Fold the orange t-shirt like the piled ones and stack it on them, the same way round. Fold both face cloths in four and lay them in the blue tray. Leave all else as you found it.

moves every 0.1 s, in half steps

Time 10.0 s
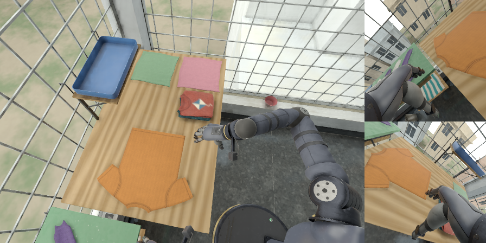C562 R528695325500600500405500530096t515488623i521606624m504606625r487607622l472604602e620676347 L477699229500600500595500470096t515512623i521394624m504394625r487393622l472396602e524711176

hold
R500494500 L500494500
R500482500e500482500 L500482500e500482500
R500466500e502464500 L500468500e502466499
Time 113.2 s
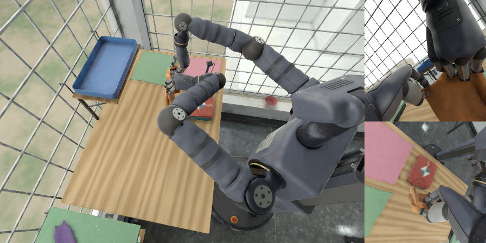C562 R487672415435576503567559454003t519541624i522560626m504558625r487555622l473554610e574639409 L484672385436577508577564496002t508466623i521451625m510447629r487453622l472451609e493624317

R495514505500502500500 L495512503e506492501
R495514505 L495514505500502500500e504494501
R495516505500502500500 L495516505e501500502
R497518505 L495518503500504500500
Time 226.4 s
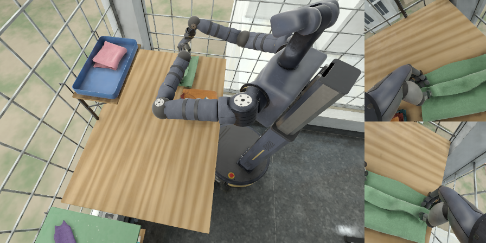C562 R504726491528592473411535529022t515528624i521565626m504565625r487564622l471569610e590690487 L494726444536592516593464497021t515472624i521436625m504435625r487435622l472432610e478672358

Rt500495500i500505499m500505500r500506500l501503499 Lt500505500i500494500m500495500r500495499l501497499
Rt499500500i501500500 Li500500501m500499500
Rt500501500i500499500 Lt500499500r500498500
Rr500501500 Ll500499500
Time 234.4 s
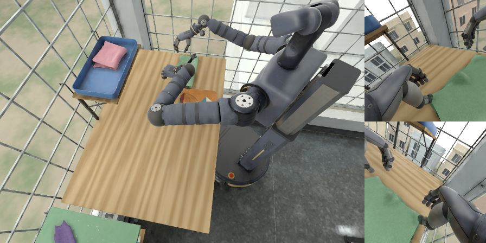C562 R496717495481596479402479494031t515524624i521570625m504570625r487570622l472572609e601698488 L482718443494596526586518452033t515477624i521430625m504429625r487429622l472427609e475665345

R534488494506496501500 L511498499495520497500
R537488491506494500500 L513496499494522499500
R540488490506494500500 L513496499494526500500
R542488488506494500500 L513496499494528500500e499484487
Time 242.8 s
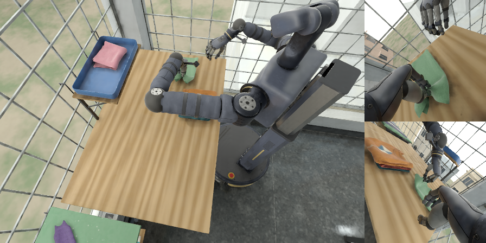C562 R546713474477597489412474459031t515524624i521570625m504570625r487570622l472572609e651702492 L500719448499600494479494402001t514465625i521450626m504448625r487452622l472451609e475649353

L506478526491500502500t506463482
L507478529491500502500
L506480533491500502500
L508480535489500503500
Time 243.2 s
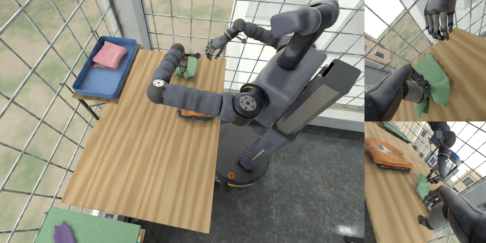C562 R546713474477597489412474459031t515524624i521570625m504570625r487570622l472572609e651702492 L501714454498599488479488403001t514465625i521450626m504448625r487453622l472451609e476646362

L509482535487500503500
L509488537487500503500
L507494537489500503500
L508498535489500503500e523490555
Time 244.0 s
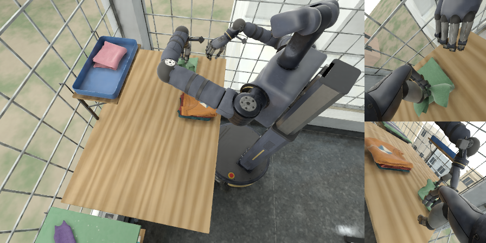C562 R546713474477597489412474459031t515524624i521570625m504570625r487570622l472572609e651702492 L504712470494595470480469407001t514465625i521450626m504448625r487453622l472451609e486644385

L508514535489500501500
L509514531491500502500
L505514528493500502500
L504514524493500502500
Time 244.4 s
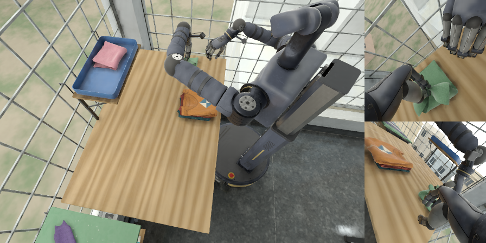C562 R546713474477597489412474459031t515524624i521570625m504570625r487570622l472572609e651702492 L506715477493593463480463409001t514465625i521450626m504449625r487453622l472451609e492647395

L505514520493500502500
L504514517495500503500
L504514516495500503500
L505514514496502501500
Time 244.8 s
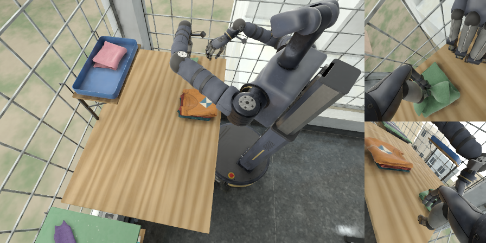C562 R546713474477597489412474459031t515524624i521570625m504570625r487570622l472572609e651702492 L507718480491591459481458411001t514465625i521450625m504449625r487453622l472451609e498650402

L503514513496502501500
L501514511
L502514509498500501500
L500514506
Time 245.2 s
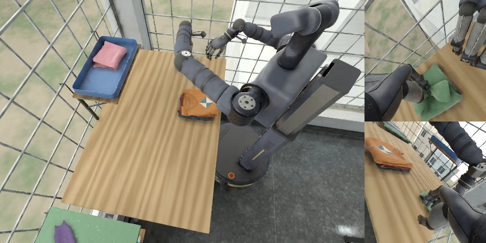C562 R546713474477597489412474459031t515524624i521570625m504570625r487570622l472572609e651702492 L507721483490590457481456413001t514465625i521450625m504449625r487453622l472451609e501653405

Re498500500 L502512507e510518509
L500510506498500500500e509520504
L500510502e507516506
Le503508505
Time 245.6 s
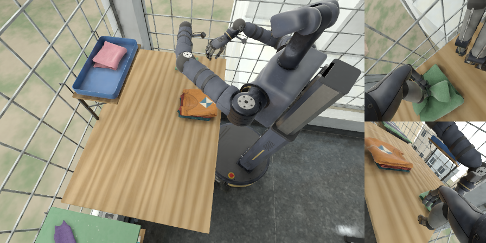C562 R546713474477597489412474459031t515524624i521570625m504570625r487570622l472572609e651702492 L507724484491589456481455413001t514465625i521450625m504449625r487453622l472451609e503656407

hold
L502500500
hold
hold
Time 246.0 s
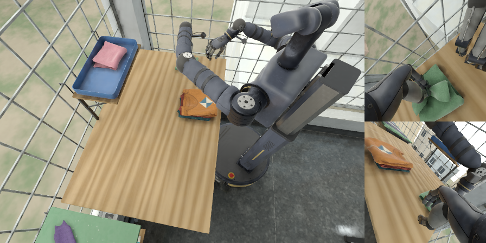C562 R546713474477597489412474459031t515524624i521570625m504570625r487570622l472572609e651702492 L507724484491589456481455413001t514465625i521450625m504449625r487453622l472451609e503657407

L500500502
L501498504e504510501
L503498505e505514503
L502500507e509512506
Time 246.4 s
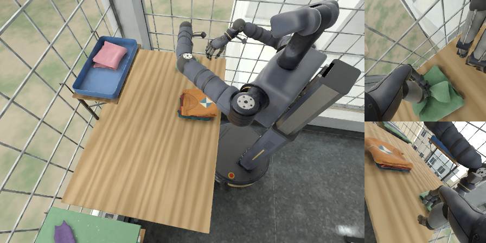C562 R546713474477597489412474459031t515524624i521570625m504570625r487570622l472572609e651702492 L508724485491589456480455413001t514465625i521450625m504449625r487453622l472451609e504658407

L500500506e509506506
L501500504e507508506
L501500502e505506505
hold
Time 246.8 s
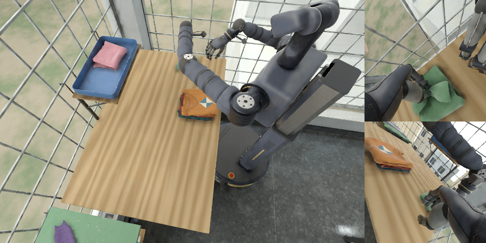C562 R546713474477597489412474459031t515524624i521570625m504570625r487570622l472572609e651702492 L508724486491589456481455413001t514465625i521450625m504449625r487453622l472451609e506660408

hold
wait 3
Lt505466485i498517492m501507496r500498500l499498500
Lt503484493i499502498m500495499r500492500l498489502
Lt501508499i500481501m500486500r499476501l498476501
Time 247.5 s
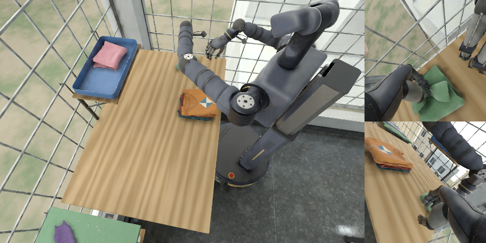C562 R546713474477597489412474459031t515524624i521570625m504570625r487570622l472572609e651702492 L508724486491589456481455413003t514464624i521447626m504445625r487448622l471445610e506660408

Lt501520500i500474500m500481501r499473500l500475500
Lt501524501i500476499m500478500r501479500
Lt501516500m500485500r501489499l501491499
Lt500505500i500496500m500493500l502495499
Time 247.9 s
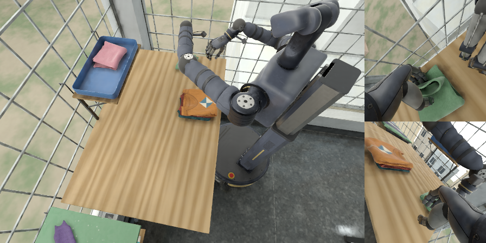C562 R546713474477597489412474459031t515524624i521570625m504570625r487570622l472572609e651702492 L508724486491589456481455413048t515485624i521422625m504422625r488423622l471422610e506660409

Lt500499500
Li500501500
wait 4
L500498500
L500496500
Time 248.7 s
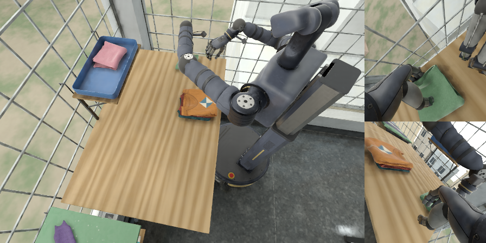C562 R546713474477597489412474459031t515524624i521570625m504570625r487570622l472572609e651702492 L508724486491589456481455413046t515484624i521423625m504422625r487422622l473420609e506660409

hold
L499494498502500500500
L499490498504500499500
L499488498506500500500
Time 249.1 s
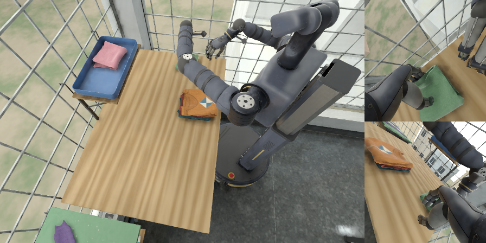C562 R546713474477597489412474459031t515524624i521570625m504570625r487570622l472572609e651702492 L508723486491590457480456412046t515484624i521423625m504422625r487422622l473420609e504659407

L499486498509500498500
L499480496513500497500
L498474493518500494500
L499472489522498493500
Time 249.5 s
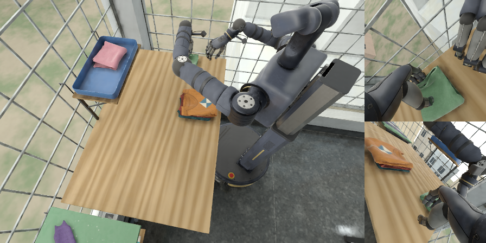C562 R546713474477597489412474459031t515524624i521570625m504570625r487570622l472572609e651702492 L508719486492594466479465409046t515484624i521423625m504422625r487422622l473420609e498658402

L497480487524498494500
L498488485522500495500
L500496484520500495500
L498500483517500496500
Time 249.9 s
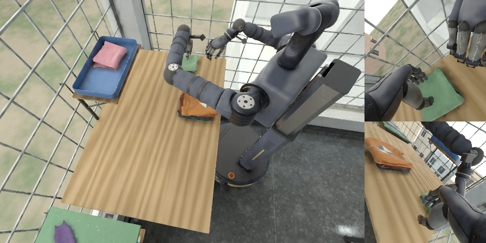C562 R546713474477597489412474459031t515524624i521570625m504570625r487570622l472572609e651702492 L507716483496598482479482404046t515484624i521423625m504422625r487422622l473420609e489658391

L496502483516500496500
L496502484514500495500
L498500485511500497500
L499500489509500498500
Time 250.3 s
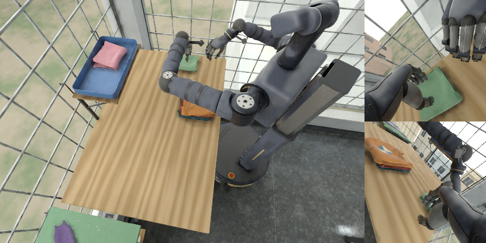C562 R546713474477597489412474459031t515524624i521570625m504570625r487570622l472572609e651702492 L507716480499600493479493403046t515484624i521423625m504422625r487422622l473420609e484661383

hold
hold
L500500500
hold
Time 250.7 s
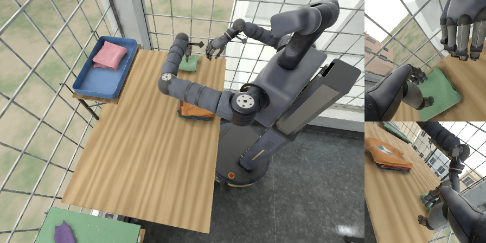C562 R546713474477597489412474459031t515524624i521570625m504570625r487570622l472572609e651702492 L507716480499600495479495402046t515484624i521423625m504422625r487422622l473420609e483661381

L499500496t500498500i500501500m500501500r500504500l500504500
L496500491504498499500t501489498i500506499m500503499
L496502484509498498500t500498500i500501500m500501500e488498476
L495504480509498498500t501488498i500506499m500504499
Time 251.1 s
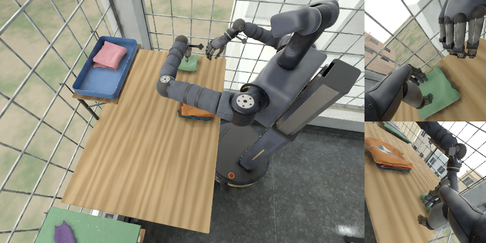C562 R546713474477597489412474459031t515524624i521570625m504570625r487570622l472572609e651702492 L506716477500600499480499402038t516478624i521426625m504424625r487426622l473424609e482661378

L491504477511496499500t499503501i500501501m500502501
L492508475511496497500t500496500i500503500m500501500
L494510476511498497500t499506501i500499500m500501500
L495512478511498499500i500499500
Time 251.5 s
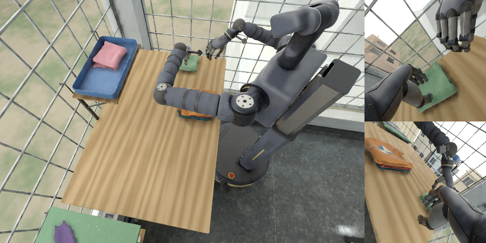C562 R546713474477597489412474459031t515524624i521570625m504570625r487570622l472572609e651702492 L505718473501600507482507402035t515477624i521428625m504426625r487426622l473424609e479663370

L495518480511498499500
L495522480511500497500
L496526484509500498500
L499524489506500500500
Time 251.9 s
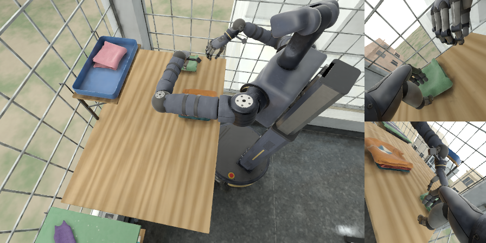C562 R546713474477597489412474459031t515524624i521570625m504570625r487570622l472572609e651702492 L504723469502599514483515403038t515480624i521427625m504427625r487426622l473424609e477667363

L500524494
L500520498
L500518500
L500514502
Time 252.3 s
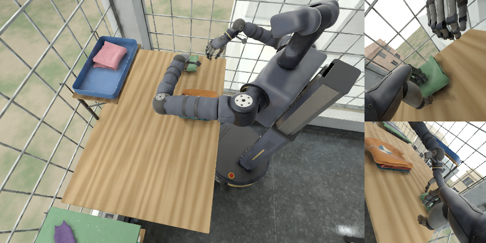C562 R546713474477597489412474459031t515524624i521570625m504570625r487570622l472572609e651702492 L504727469503599515483515403038t515480624i521427625m504427625r488426622l473424609e478670362

L500512500
L500510500
L500508500m500499501
hold
hold
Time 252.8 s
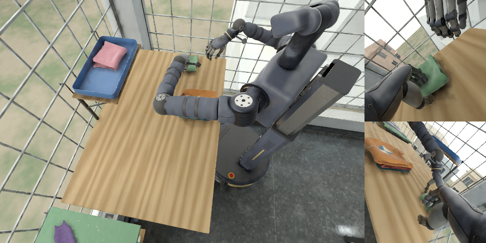C562 R546713474477597489412474459031t515524624i521570625m504570625r487570622l472572609e651702492 L504728469503599516483516403038t515480624i521427625m504427625r488426622l473424609e478671362

L500504502t500495500i500505500m500504500r500505500l500505500
L501504504m500505500
L502504507t500495500i500505500r500505500l500505500
L500504506t500496500i500505500m500504500r500505500l500505500
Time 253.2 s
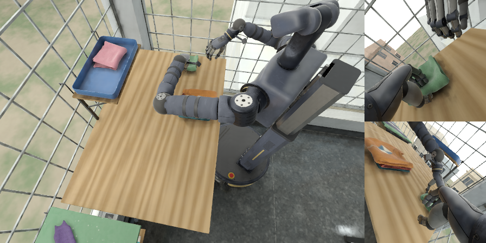C562 R546713474477597489412474459031t515524624i521570625m504570625r487570622l472572609e651702492 L504728470503599516483516403028t515475624i521432625m504432625r488431622l473429609e478671363

L501504504t500496500i500505500m500504500r500505500l500505500
L501504504t500496500i500505500m500504501r500505500l500505500
L501504504t500495500i500505500m500504501r500505500l500505500
L501504504t500495500i500505500m500504501r500506500l500505500
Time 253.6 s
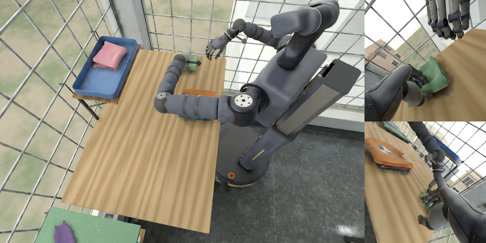C562 R546713474477597489412474459031t515524624i521570625m504570625r487570622l472572609e651702492 L504728471503599516483516403019t515471625i521437626m504437625r487437622l473436609e479671364

L500506506t500495500i500505500m500505500r500506500l500505500
L500506506t500495500i500506500m500505500r500506500l500505500
Lt500494500i500506500m500505500r500506500l500505500
L500506500t500493500i500506500m500505500r500506500l500505500
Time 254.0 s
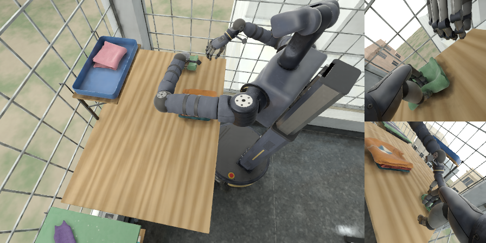C562 R546713474477597489412474459031t515524624i521570625m504570625r487570622l472572609e651702492 L504728473503599516483516403010t515468626i521443626m504443626r487444622l472443609e479671365

Lt500492499i500507499m500505500r500506499l500505500
Lt500496499i500508499m500506500r500507499l500505500
Li500504499m500507499r500506499l500505500
Lt502481494i499510496m500505497l500505500
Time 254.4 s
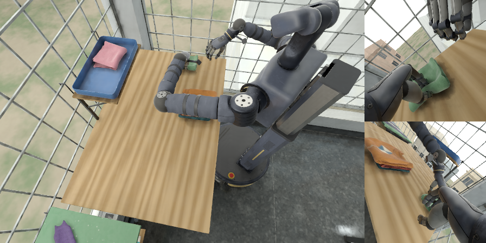C562 R546713474477597489412474459031t515524624i521570625m504570625r487570622l472572609e651702492 L504727473503599516483516403009t515470626i521445627m504446627r487450622l472448609e479671365

Lt503467488i499515493m501507495r500503500
Lt505458481i499521490m501509494
hold
hold
hold
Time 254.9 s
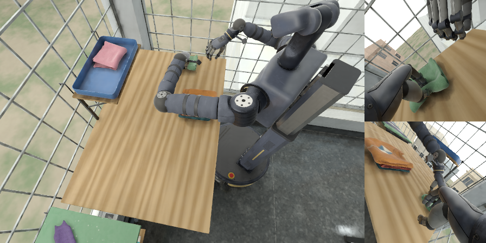C562 R546713474477597489412474459031t515524624i521570625m504570625r487570622l472572609e651702492 L504728473503599516483516403005t514464625i519445626m504445625r487451622l472451609e479671365

L499504498
L499498498500500500500
L498494500
L500490500500500498500
